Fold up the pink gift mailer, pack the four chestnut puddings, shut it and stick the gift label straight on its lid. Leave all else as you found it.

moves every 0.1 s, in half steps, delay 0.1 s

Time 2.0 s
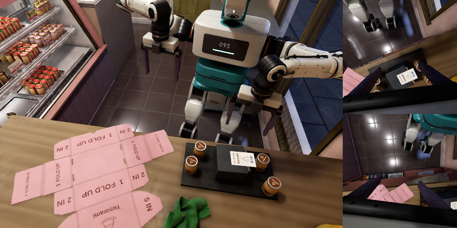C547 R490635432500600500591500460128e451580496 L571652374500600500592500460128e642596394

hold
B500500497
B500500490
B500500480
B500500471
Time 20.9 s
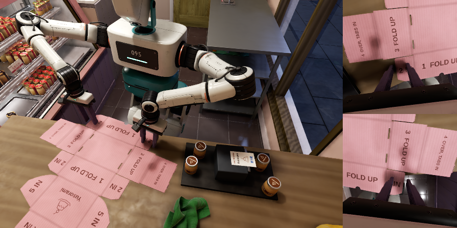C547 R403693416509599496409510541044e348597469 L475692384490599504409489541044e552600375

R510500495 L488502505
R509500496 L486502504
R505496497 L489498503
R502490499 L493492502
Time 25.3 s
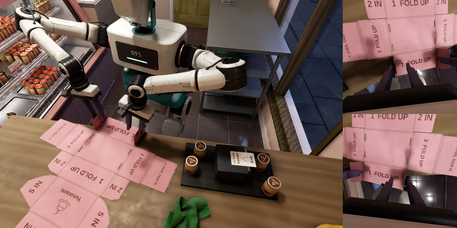C547 R417676409516598493410518540044e353590464 L461676390484598507410482540043e544592375

R439484439 L493482415
R433502421501500502500e507512475 L486502398
R431512420 L486512396
R432518424501500502500 L490520397499500498500
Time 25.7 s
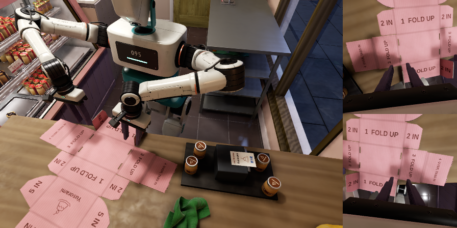C547 R404673396512599495409514540044e354590462 L460673371487599506409486540043e542592375

R430526426501500504500 L492526398497500497500e464518488
R430532426 L489530399497500497500
R434534427499500504500 L489534401497500497500
R444546426 L482548410
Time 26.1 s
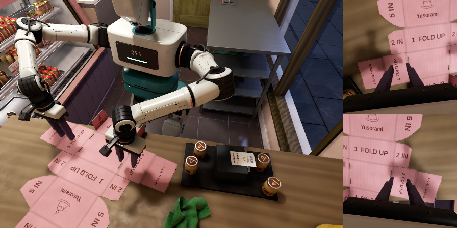C547 R388679380511599496409512540044e356596453 L458679349490599506409488540043e535598372

R458554430 L478556423
R477538458 L484538454
R494514486
hold
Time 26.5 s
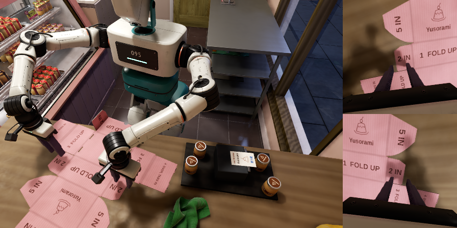C547 R381688368510599496409511540044e361605444 L454688336491599505409489540043e525606369

hold
R501510496 L498512499
R504520495 L498522499
R504526495 L498526499
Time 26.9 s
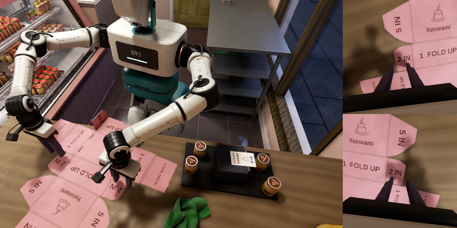C547 R381689368510599496409511540044e361605444 L454689336490599504409489540043e525606369

R503524497 L498524499
R507514496 L495514503
R509506496 L491504504
R512502495 L488502505
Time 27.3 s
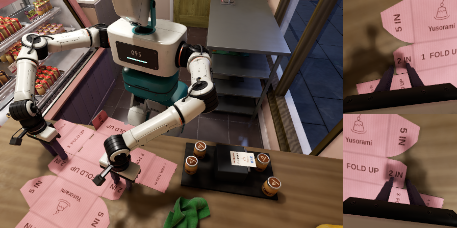C547 R382693367510599496409511540045e362607442 L453692336490599504409489540044e524608369

R512502495 L488502505
R509498496 L493498504
R505492497 L495494503
R505484497 L495484503
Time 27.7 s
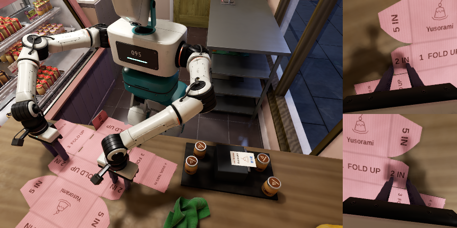C547 R384692367509599496409510540045e363607441 L452692337491599504409490540044e522608369

R505478497 L494478505
R507476498 L493476504499500502500
R509476496 L491476504
R512476495 L488476505
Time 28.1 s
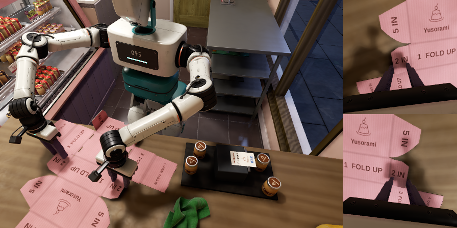C547 R384688367509599496409510540045e363606441 L452688337491600504409490540044e522607369

R512480495e507486496 L490480505
R502500501 L500500500
R491520504 L509520496
R488532505 L512532495
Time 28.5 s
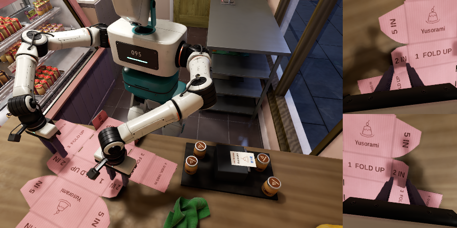C547 R385687366509599496409510540044e364604441 L451687337490599504409490540043e522605370

R491532504500500500500 L510532495
R499520502 L500520500
R507504496 L491504504
R512486495 L488486505
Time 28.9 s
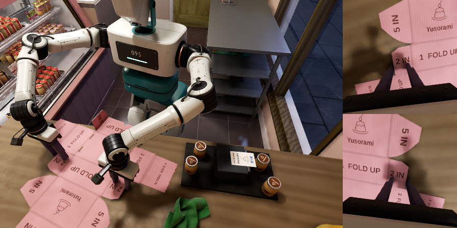C547 R383692367510599496409510540044e363607441 L452692337490599504409489540043e523608369

R512474495 L490474505
R516468494 L485468508
R521468492499498498500 L478468510501500502500
R538468484494498486500 L462468516506500514500
